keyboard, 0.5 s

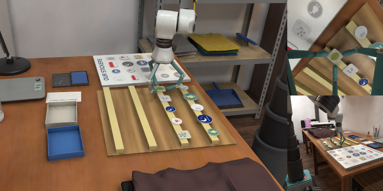R 96 633 1115, 0 100 0, 45 0 -89, 48, tips 0 -30 167, 27 15 168, -27 15 167. Base. Camera 636, 3 50 87, 100 -6 0

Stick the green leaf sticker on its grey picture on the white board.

> x10 thumb 0 5 0 index -5 -3 -1 middle 5 -2 0
